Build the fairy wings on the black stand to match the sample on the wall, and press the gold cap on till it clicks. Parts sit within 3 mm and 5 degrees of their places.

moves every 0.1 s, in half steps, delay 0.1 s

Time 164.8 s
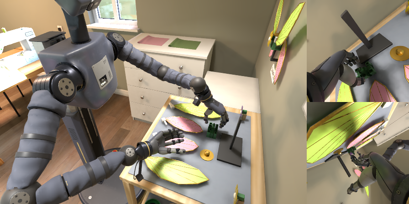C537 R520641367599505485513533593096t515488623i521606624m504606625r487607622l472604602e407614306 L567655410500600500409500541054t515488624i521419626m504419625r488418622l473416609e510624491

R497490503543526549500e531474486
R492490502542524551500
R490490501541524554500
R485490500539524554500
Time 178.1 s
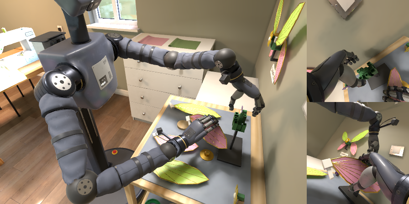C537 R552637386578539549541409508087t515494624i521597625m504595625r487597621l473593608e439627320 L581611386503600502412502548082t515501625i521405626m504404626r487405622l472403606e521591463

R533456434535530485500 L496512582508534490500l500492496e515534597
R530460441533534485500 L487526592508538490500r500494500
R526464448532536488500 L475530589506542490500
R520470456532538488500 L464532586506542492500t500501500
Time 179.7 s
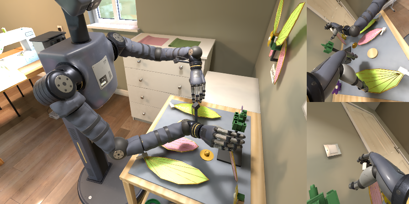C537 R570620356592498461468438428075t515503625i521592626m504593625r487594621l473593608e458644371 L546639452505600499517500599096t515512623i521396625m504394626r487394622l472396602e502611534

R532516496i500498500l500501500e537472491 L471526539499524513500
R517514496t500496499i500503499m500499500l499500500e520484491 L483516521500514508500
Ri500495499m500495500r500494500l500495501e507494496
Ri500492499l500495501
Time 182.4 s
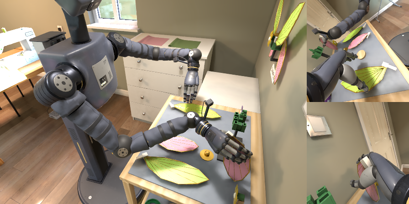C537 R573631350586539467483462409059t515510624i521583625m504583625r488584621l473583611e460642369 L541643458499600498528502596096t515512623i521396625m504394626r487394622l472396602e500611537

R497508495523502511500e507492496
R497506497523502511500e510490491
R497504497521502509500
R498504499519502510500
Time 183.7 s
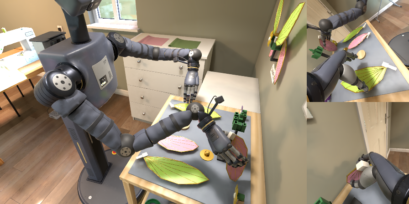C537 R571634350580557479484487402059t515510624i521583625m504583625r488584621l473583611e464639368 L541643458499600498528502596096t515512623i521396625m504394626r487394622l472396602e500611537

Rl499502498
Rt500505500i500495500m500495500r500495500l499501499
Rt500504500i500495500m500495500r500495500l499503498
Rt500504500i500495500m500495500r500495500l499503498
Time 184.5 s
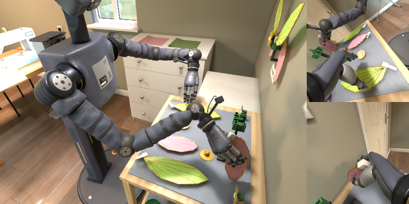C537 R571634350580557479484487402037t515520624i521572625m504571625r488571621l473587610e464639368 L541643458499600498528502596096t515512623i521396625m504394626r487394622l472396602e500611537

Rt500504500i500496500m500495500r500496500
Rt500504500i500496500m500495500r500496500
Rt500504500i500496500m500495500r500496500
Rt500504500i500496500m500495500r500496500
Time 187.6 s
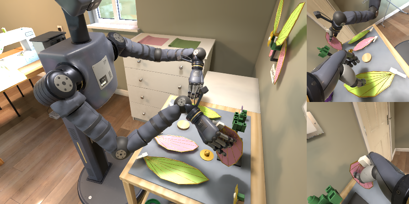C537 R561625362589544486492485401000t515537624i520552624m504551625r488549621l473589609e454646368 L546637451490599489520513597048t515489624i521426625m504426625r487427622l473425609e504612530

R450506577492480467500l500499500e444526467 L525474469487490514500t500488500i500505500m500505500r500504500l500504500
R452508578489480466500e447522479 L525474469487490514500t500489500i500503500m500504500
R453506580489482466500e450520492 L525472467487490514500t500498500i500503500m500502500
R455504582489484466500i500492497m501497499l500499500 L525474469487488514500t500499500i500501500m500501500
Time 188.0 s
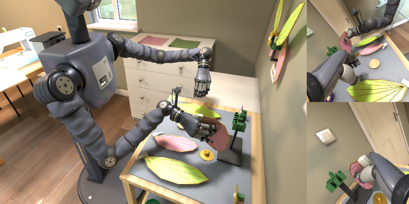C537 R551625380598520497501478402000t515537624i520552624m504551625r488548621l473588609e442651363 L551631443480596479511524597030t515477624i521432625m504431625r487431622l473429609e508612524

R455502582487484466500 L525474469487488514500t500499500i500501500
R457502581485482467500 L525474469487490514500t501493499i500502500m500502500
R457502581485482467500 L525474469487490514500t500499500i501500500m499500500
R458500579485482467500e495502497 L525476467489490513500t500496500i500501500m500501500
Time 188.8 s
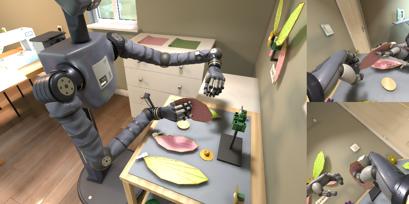C537 R532624416594475523510455411000t515537624i521552625m504551625r488548621l473586609e437654365 L560622429466585459491540591028t515475624i521432625m504431625r487431622l473429609e513613511

R477498545492486484500 L496512485
R485500529494490491500l500499500 L496512491
R493500512497496495500 L497508495
hold
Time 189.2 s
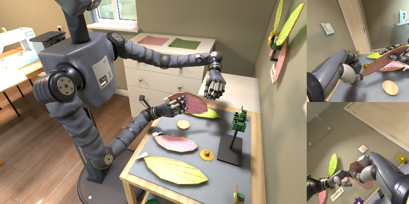C537 R528623423590468531512450414000t515537624i521552625m504551625r488548621l473585609e438653365 L560624427465584458489541591028t515475624i521432625m504431625r487431622l473429609e513614510

R500500500
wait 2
L498506499t500501500r500501500l500501500
L495512495502500501500t500496500i500503500m500501500
L492522492505500505500t500499500i500501500
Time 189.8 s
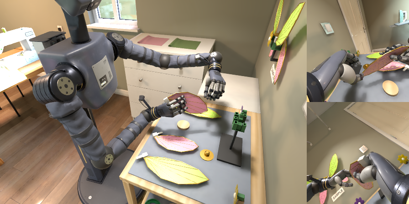C537 R528623423589468531512450414000t515537624i521552625m504551625r488548621l473585609e438653365 L559625427465584458489540591028t515475624i521432625m504431625r487432622l473429609e513615510

L489528488505500505500t500494499i500503499m500502499
L486532487t500501500i500499500m500501500
L484534486502498501500
L484534486
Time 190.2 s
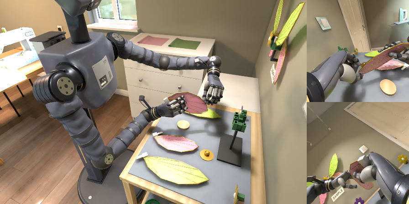C537 R528624423589468531512450414000t515537624i521552625m504551625r488548621l473585609e438653365 L557632424463584461488537592023t515472624i521434625m504433625r487432622l473430609e511618509

L486532485500500500500
L489524488
Rt499514495r500497498l500499500 L492518492
L495510495
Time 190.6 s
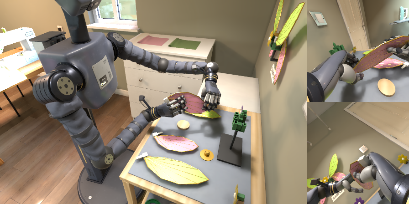C537 R528624423589468531512450414000t515537624i521552625m504551625r488548621l473585609e438653365 L554638421463584461488537592025t515473624i521433625m504433625r487432622l473430609e509621509

hold
hold
L500500500t500497500i500504500m500504500r500505500l500504500
Ll500505500
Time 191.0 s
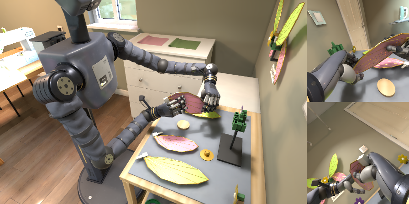C537 R528624423589468531512450414000t515537624i521552625m504551625r487547621l473584609e438653365 L554639421463584461488537592024t515473624i521433625m504434625r487433622l473431609e509621508

Lt500497500i500505500m500505500r500506500l500505500
Lt500497500i500505500m500505500r500506500l500505500
Li500505500m500505500r500506500l500505500
Lt500497500i500505500m500505500r500506500l500506500
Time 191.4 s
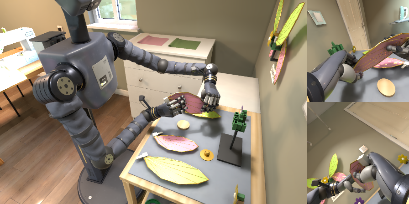C537 R528623423589468531512450414000t515537624i521552625m504551625r487547621l473584609e438653365 L554639421463584461488537592014t515469624i521440625m504441625r487441622l472438609e509621508

Lt500497500i500505500m500505500r500506500l500506500
Lt499497500i500505500m500505500r500506500l500506500
Lt499497500i500505500m500505500l500506500
Lt500496501i500505500m500504500
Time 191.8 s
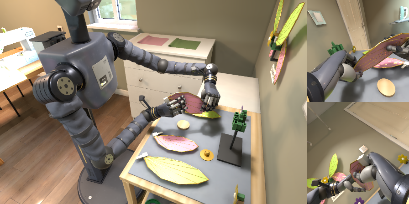C537 R528624423589468531512450414000t515537624i521552625m504551625r487547621l473584609e438653365 L554639421463584461488537592003t515465624i521447626m504447625r487448622l472446610e509621508

Lm500503500
Lt500497499i500503499m500501499r500505499l500504500
Lt501489496i499506497m500503498
Lt502482492i499509495m500504497r501503499
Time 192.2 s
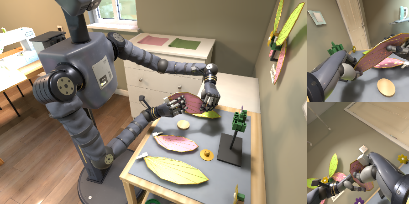C537 R528624423589468531512450414000t515537624i521552625m504551625r487547621l473584609e438653365 L554639421463584461488537592001t515465625i521449625m504449625r487451622l472450610e509621508

Lt502480492i499509496m500504498r501503499
Lt502480492i499510496m500505498r501504498
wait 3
Rt499507498i500496499m500499500r501499500
Rt499500500i500499500m500499500r500499500
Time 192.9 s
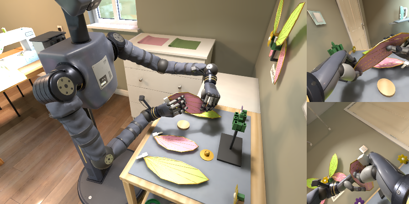C537 R528623423589468531512450414000t515537624i521553625m504551625r487548621l473584609e438653365 L554639421463585461488537592000t515464624i520450625m503450625r487451622l472451610e509621508

Rt500498500i500501500m500501500r500501500l500502500
Rt500497500i500503500m500503500r499503500
Rt500497500i500504500m500505500r500504500
Rt500494500i500508500m500511500r500508500l500505499
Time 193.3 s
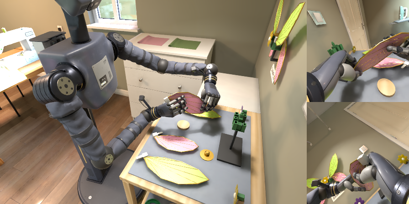C537 R528623423589468531512450414008t515533624i521557625m504555625r487551621l472586609e438653365 L554639421463584461488537592000t515464624i520449625m503450625r487451622l472451610e509621508

Rt500497500r499511500l500504500
Ri500505500r499510501l500500501
Rr500507501l500498500
Rl501494501
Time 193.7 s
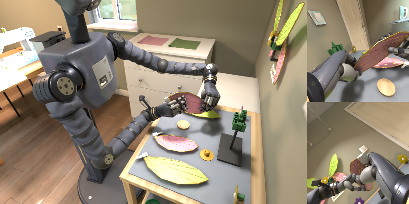C537 R528623423589468531512450414017t515531624i521563625m504563625r487562622l472587610e438653365 L554639421463584461488537592000t515463624i520449625m503450625r487451622l472451610e509621508

R498502499499500502500t500492500i500509500m500509500r500505500l501503499 Lt501481493
R493508496495500505500t500483500i500517500m500515500r500517500l500511496 L500498498501500498500
R490512494492502508500t500476500i500523500m500520500r499523500l498516494 L500498498501502498500
R488516493490504511500t500474500i500525500m500523500r499525499l496524487 L501496498501504496500
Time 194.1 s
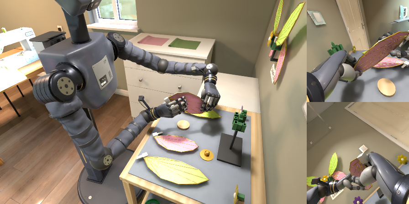C537 R527625422591473532514448416049t515515625i521580625m504578625r487578622l472594608e436654363 L554639421464585462489537592000t515463624i520449625m503450625r487451622l472451610e510621508

R486518493490504511500t500476499i500525499m500524501r501527500l500522486 L501494498500504494500
R486520493488504511500t500478497i500520497m500523499r501523498l500519485e483502484 L501492496500504492500
R486522493488504511500i500512497m500516498r501515498l501508493e485500481 L501492496500506492500
R487522491488502511500 L501492496502506491500
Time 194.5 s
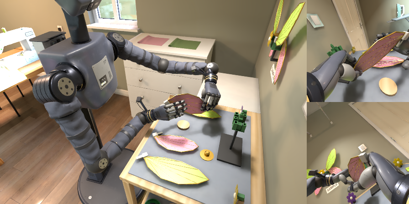C537 R524630421594483531516442420096t515487622i521607623m504607625r487608621l471617592e432654360 L554637420467587463495537593000t515463624i520449625m503450625r487452621l472451610e511620507

R490524492488502511500t500498499l500499501 L502492493501508489500
R490522492488500509500m500501499l501497503 L500490494501508487500
R492520492485498508500l501495504 L500488494503510487500
R494516491484496508500l500495505 L500488492502510485500
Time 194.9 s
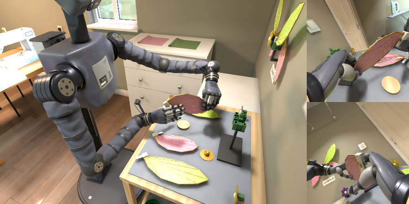C537 R522636419594495533521435427096t515484621i521609623m504610623r487610620l472613595e428654356 L555635419474591467506535593000t515463624i520449625m503450625r487452621l472451610e512618506

R496512491483494506500l500495504 L499488490502510485500t500481493r501501500
R500510492483490504500l500495504 L500488492502510485500e510484498
R502506491482488501500 L500486492502512483500
R503500489479484499500 L498486492502512483500
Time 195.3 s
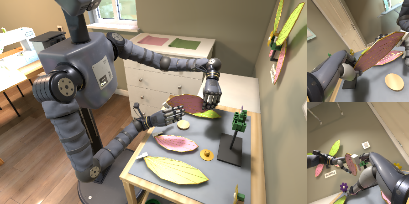C537 R521638417592501539527427437096t515485621i521609623m504610623r487610620l472608600e427651348 L555633417482594470516533593000t515463624i520449625m503450625r488452622l472451610e514615504

R505494488477482498500 L496486491502512483500
R506490490476480496500 L496488491502512483500
R506488490474478494500 L498488490502512483500
R506484490473478492500 L496486491502512483500
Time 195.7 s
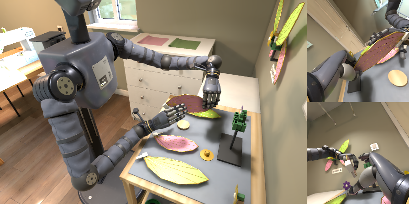C537 R522636416586507551533416456096t515485621i521609623m504610623r487610620l472608600e430645337 L555630415492596473528529591000t515463624i520449625m503450625r488452622l472451610e516613503

R506482492472478489500 L496486491502512483500
R506482492474478486500e529452451 L496488491502512483500
R507482494476478486500 L494488491502512485500
R507484496475480484500 L494488491502512485500
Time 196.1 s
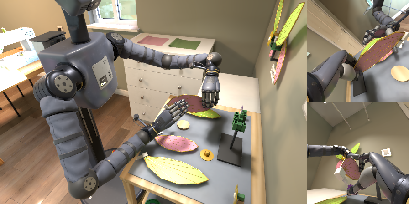C537 R524633415577511563530407479096t515485621i521609623m504610623r487610620l472608600e435635326 L554628413502597474540523589000t515463624i520449625m503450625r488452622l472451610e517611502

R505486497477482483500 L494488493502510485500
R504488499479482481500 L492490494500510485500
R506490500480482480500 L492490494500510485500
R507492502482484480500 L494492493502510485500
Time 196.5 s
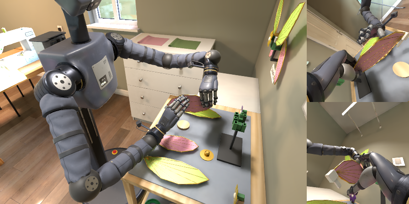C537 R524630415570511571517402499096t515485621i521609623m504610623r487610620l472608600e441627321 L553626412511596475549517585000t515463624i520449625m503450625r488452622l472451610e518610501

R509494502484486479500 L494492493503510487500
R509496502486486479500 L492492494501508489500
R509496502489486480500 L493492496499506490500
R507498504489488480500 L495494497500506492500
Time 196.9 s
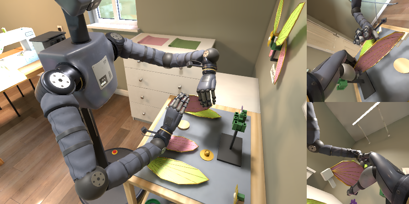C537 R526629415563509577501401510096t515485621i521609623m504610623r487610620l472608600e448622321 L552624410518595475556511582000t515463624i520449625m503450625r488452622l472451610e518609501

R507498504489490482500 L496496499502506493500
R509498502490490484500 L495496497500506494500
R508496500490492486500 L497496497500504494500t499481492
R507498502491492488500
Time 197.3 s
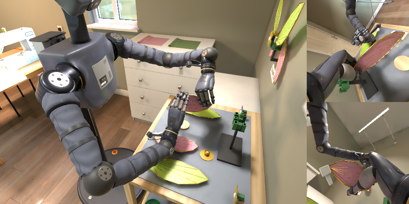C537 R528628416558507581486403518096t515485621i521609623m504610623r487610620l472608600e453619322 L551623410523594475560507580000t515463624i520448625m503450625r488452622l472451610e518608500

R504498501494494493500
hold
hold
hold
R502500501500496498500
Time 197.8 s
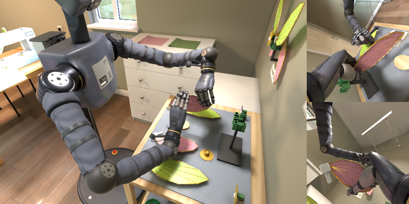C537 R528628416557507582484403520096t515485621i521609623m504610623r487610620l472608600e454617322 L551623410523594475560507580000t515463624i520448625m503450625r488452622l472451610e518608500

R506502500499492496500
R511504501501486496500
R513506503501484496500
R515504511500486494500e533492525
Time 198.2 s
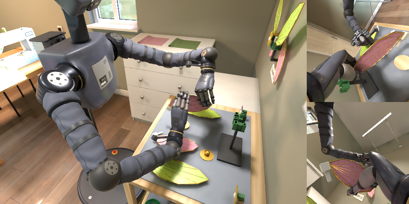C537 R530629416549505587479404518096t515485621i521609623m504610623r487610620l472608600e459616325 L551623410523594475559507580000t515463624i520448625m503450625r488452622l472451610e518608500

R514504515499492496500e531494523
R511502518500496498500 L498498500
R508502515
R504502509
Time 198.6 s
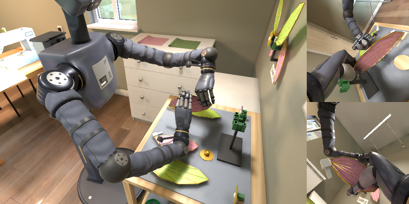C537 R532629420546504589476404517096t515485621i521609623m504610623r487610620l472608600e464616330 L551623410523594475559507580000t515463624i520448625m503450625r488452622l472451610e518608500

hold
R500500502
Rt500503502i500495502m500496502r500494501l500494504
Rt500511503i500488503m500488502r500487501l500488507
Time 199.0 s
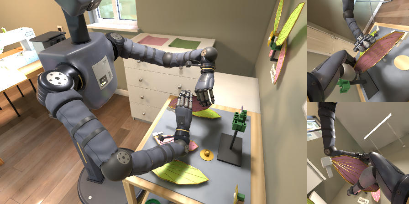C537 R533630421546504589476404517096t515485622i521608623m504609624r487609620l472607601e464616330 L551623410523594475559507580000t515463624i520448625m503450625r488452622l472451610e518608500

Rt500512502i500488502m500488501
Rt500510501i500491501m500488500r500487501l501491504
Rt500492498i500501500m500488500r500487500l501490503
Rt500491498m500488500r500500501l500491502
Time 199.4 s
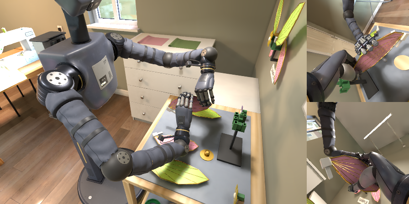C537 R533630421546504589476404517092t515488623i521599625m504591625r487594621l473590608e464616330 L551623410523594475559507580000t515463624i520448625m503450625r488452622l472451610e518608500

Rt500510501i500497500m500502500r500499500l500500501
Rt501520503i499493501r500499500l500503500
Rt501519503i500493501r500499500l500504499
Rt500512502m500499500r500497500l500501500
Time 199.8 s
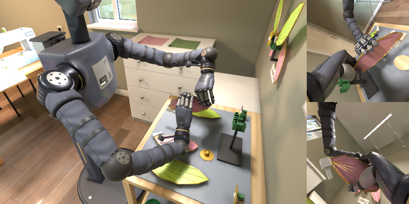C537 R533630420546505589476404517086t516495624i521597625m504595625r487597621l472592608e464616330 L551623410523594475559507580000t515463624i520448625m503450625r488452622l472451610e518608500

Rt499511502m500497500 L500500500
hold
Rm500498500r501496501
Lt499486495i500508497m501504498r500501499
Lt499495498i500503499m500501499r500501500
Lt500501500i500499500m500499500r500499500l500499500
Lt500502500i500498500m500498500r500498500l500497500
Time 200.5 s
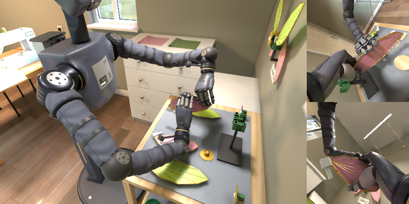C537 R533630420546504589476404517086t516495624i521597625m504594625r488597622l472592608e464616330 L551623410523594475559507580000t515464624i520448626m504450625r488452622l472451610e518608500

Lt500503500i500497500m500497500r500496500l500496500
Lt500504500i500496500m500496500r500495500l500495500
Lt500508500i500490500m500488500r500484501l500488500
Lt500505501r500487500
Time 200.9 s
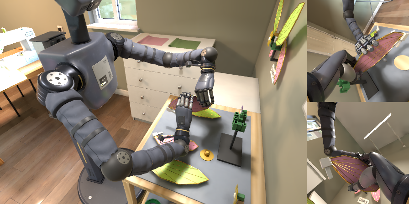C537 R533630421546504589476404517086t516495624i521597625m504594625r488597622l472592608e464616330 L551623410523594475559507580008t515468624i520443626m504445625r488447622l472446609e518608500

Rt498511501m500499500r500497500l501500500 Lt500502501i501494500m500493501l500494500
Lt500499500l501495500
hold
L498492500
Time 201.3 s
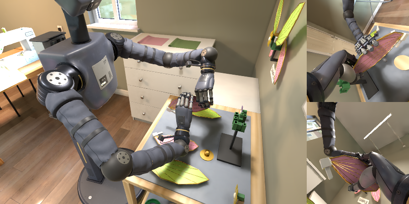C537 R533630421546504589476404517086t515495624i521597625m504595625r487597621l473592608e464616330 L551623410523594475559507580020t515471624i521436626m504436626r488435622l473434610e518608500

L499482502
L497466505
L496456507
L496450507
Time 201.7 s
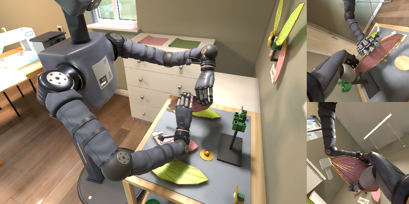C537 R533630420546504589476404517086t515495624i521597625m504595625r487597621l473592608e464616330 L551616411523594475559507580019t515470624i521436626m504436626r488435622l473434610e520605500

L498452507
L497462505
Rt500511502i499494501r500496501 L499476502
hold
